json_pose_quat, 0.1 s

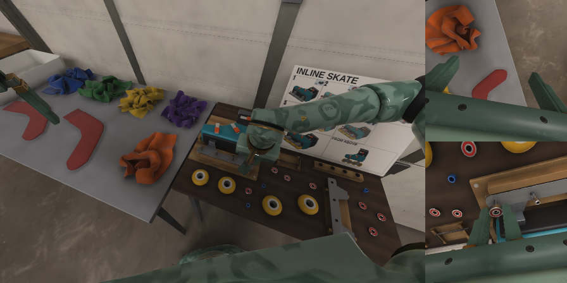R 393 -183 873, 15 -9 -98, 50 87 0, 21. L 398 320 1109, 0 0 -100, -45 89 0, 110. Base. Camera 160 -12 1315, 60 -10 -80, -16 -99 0
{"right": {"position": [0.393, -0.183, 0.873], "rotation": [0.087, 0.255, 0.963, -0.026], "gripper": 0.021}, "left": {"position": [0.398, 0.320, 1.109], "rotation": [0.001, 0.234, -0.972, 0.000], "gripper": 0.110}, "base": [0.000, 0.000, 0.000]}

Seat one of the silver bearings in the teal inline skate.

{"right": {"position": [0.394, -0.183, 0.857], "gripper": 0.000}, "left": {"position": [0.398, 0.320, 1.108]}}
